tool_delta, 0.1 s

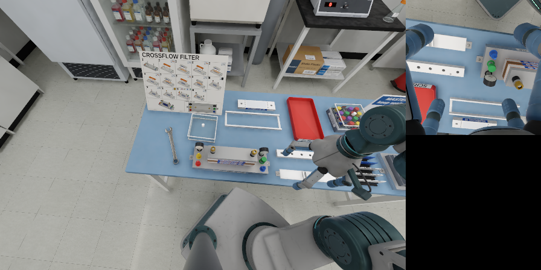R 335 495 144, 1 100 0, -75 0 67, 130, tips 0 -74 158, 75 0 158, 0 75 158, -75 0 158. Base. Head 43 62. Camera 745, 0 89 46, 100 0 0

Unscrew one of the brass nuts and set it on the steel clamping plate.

R502524500499501554480t500512500i489500500m500489500r511500500
